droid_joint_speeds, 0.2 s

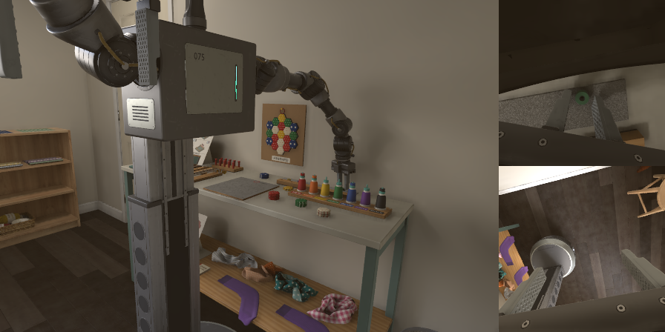R joints -18 134 22 108 -72 38 131, 426 -467 1249, 0 0 -100, 0 -100 0, 110. L joints 45 92 -99 78 -33 4 148, 224 766 828, 5 12 -99, 91 -41 0, 31. Torso joints 820. Base. Camera 721 -604 1226, -60 77 -22, 79 62 2

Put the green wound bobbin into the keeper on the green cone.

[0.00, 0.00, 0.00, 0.00, 0.00, 0.00, 0.00, 0.00, -0.03, -0.05, -0.02, -0.05, 0.06, 0.01, 0.02, 0.71, 0.000, 0.000, 0.000, 0.00]
